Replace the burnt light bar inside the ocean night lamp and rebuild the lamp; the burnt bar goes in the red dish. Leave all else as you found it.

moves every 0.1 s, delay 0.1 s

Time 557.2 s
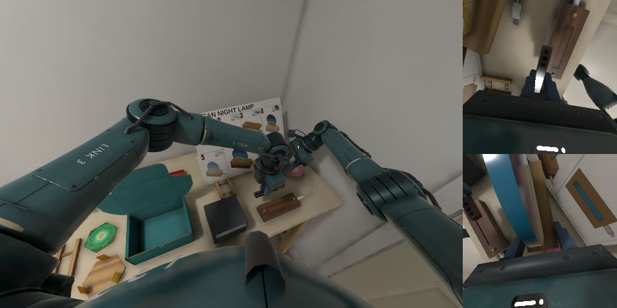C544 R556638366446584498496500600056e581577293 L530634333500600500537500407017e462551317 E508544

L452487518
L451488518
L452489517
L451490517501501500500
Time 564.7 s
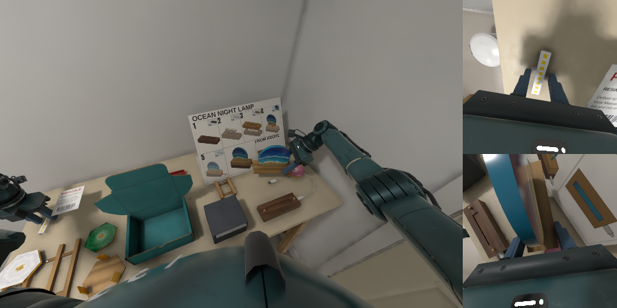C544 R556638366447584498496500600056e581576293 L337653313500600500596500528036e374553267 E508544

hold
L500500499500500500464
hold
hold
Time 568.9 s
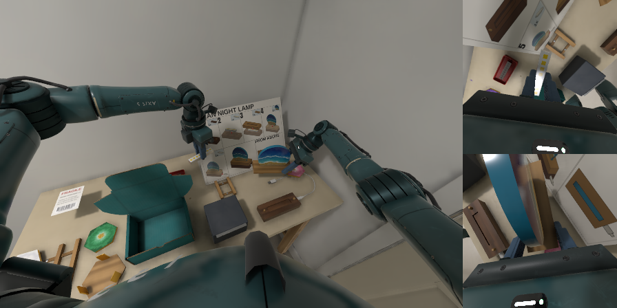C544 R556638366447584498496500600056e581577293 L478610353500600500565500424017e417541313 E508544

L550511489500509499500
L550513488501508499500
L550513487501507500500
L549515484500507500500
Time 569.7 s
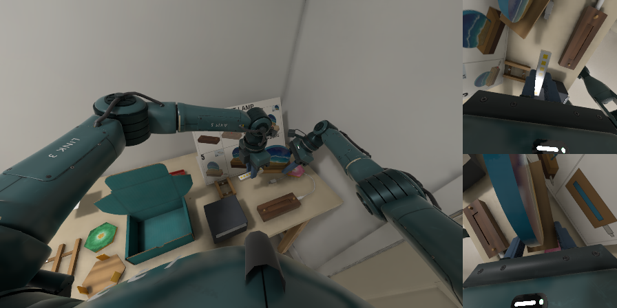C544 R556638366447585498496500600056e581577293 L523623341500600500545500411017e453550318 E508544

L541527479501505499500
L536530479501504499500
L531531480500502500500
L523527485500501500500
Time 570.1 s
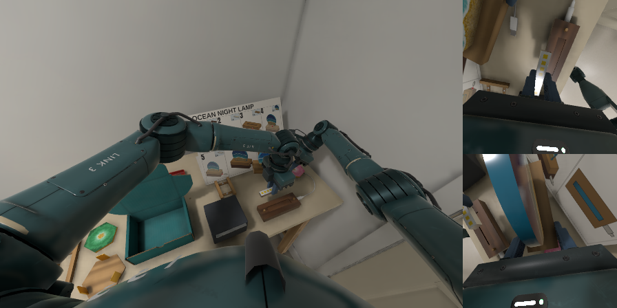C544 R556638366447584498496500600056e581577293 L541635332500600500539500408017e471559314 E508544

L514521490
L506511495
hold
hold
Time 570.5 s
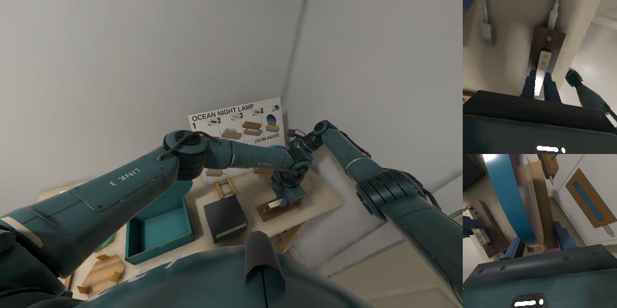C544 R556638366446584498496500600056e581577293 L548644327500600500538500407017e479564309 E508544

hold
L500503501501500498500
L501506501502500496500
L501507500502500497500
L500506499501500498500
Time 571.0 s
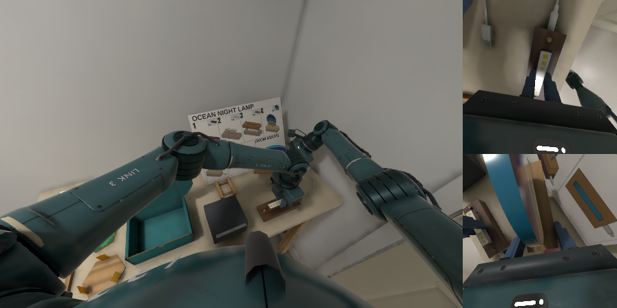C544 R556638366446584498496500600056e581577293 L548646327503600501538500407017e478565309 E508544

L498503499
L497502499
L499503500499500503500
L500504499498500505500
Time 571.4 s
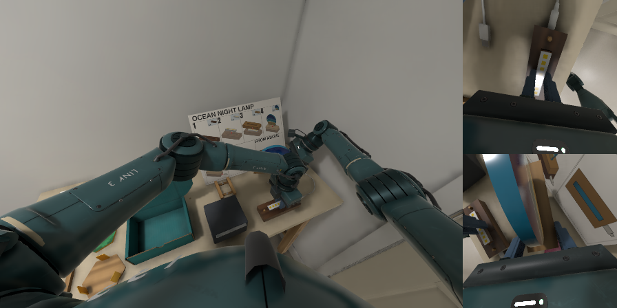C544 R556638366446584498496500600056e581577293 L547648327505600502537500407017e477566310 E508544

L501503499499500504500
hold
hold
L499498500
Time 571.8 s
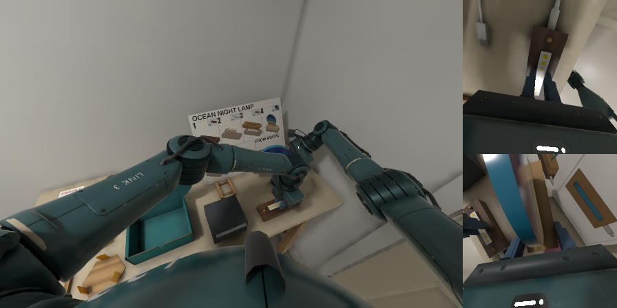C544 R556638366447584498496500600056e581577293 L548648327500600501537501407017e480567308 E508544

L499496500500500500500
L500495500501500498500
L500496500501500496500
L499500500501500496500
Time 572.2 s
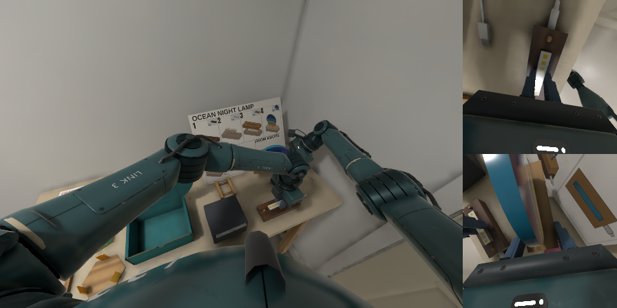C544 R555638366446584498496500600056e581577293 L547647327501600501537501407017e479566309 E508544

L499503500501500497500
L498503499
L497502499
L498503499499500503500
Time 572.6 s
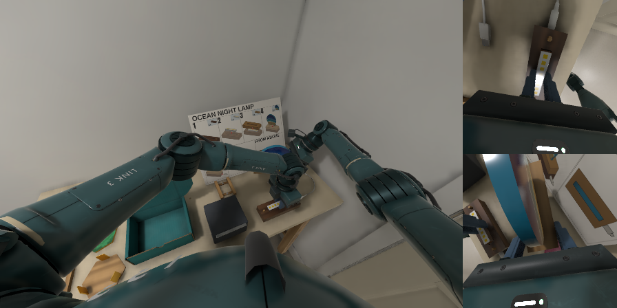C544 R555638366446584498496500600056e581577293 L547648327505600503537500407017e476566310 E508544

L499505499498500506500
L500504499498500504500
hold
hold
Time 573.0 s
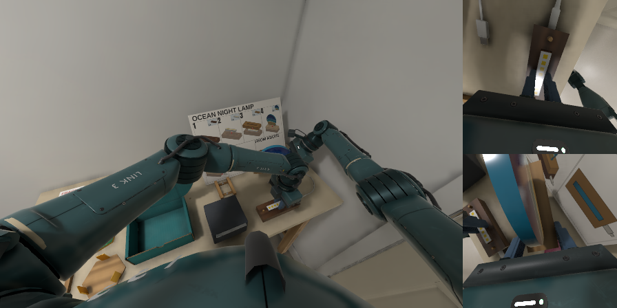C544 R556638366447584498496500600056e581577293 L547648327500600501537501407017e479567309 E508544

L500502499500500500516
hold
hold
hold
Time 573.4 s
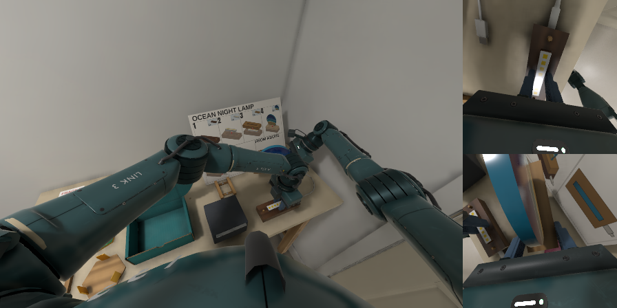C544 R556638366446584498496500600056e581577293 L547649327500600500537501407026e479567308 E508544

L500499500
L499490500
R501498497500499500500 L498479499
R503498484500494500500 L492470495501500497500
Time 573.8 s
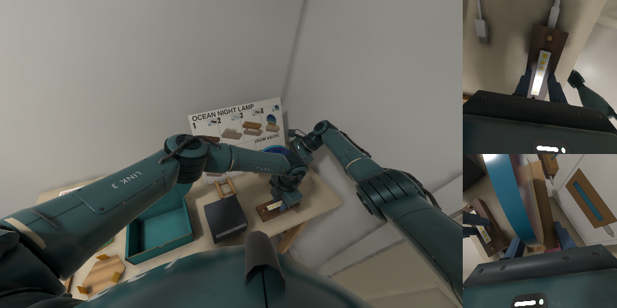C544 R555638366446584498496500600056e581577293 L547647326500600501537501407033e479566309 E508544

R506498469500489501500 L484465490503500494500
R508499456500485501500 L475465486504500491500e451472519
R507500448499483501500 L469467484504500488500
R504502447499484501500e530518466 L468469486505500486500
